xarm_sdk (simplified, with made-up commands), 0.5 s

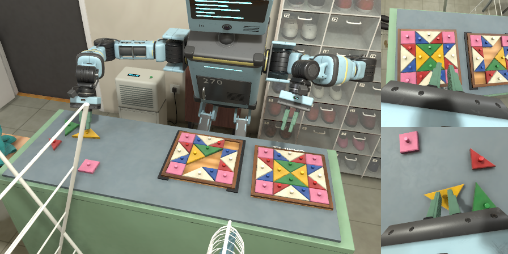R 555 -497 61, 49 6 -87, 12 -99 0, 16. L 524 284 176, 54 -14 -83, -24 -97 1, 15. Base. Camera 1488 163 858, -78 -18 -60, -24 97 1
right.set_servo_cartesian([555.2, -496.8, 61.2, 180.0, -29.3, 6.8])
right.set_gripper_position(124)
left.set_servo_cartesian([523.6, 284.2, 175.5, 179.5, -34.2, -13.5])
left.set_gripper_position(120)
base.move(0.0, 0.0, 0.0)

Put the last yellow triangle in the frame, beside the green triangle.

right.set_servo_cartesian([556.1, -493.0, 49.5, 179.8, -29.3, 6.9])
right.set_gripper_position(178)
left.set_servo_cartesian([523.8, 284.2, 175.4, 179.5, -34.2, -13.5])
base.move(0.1, 0.1, 0.0)
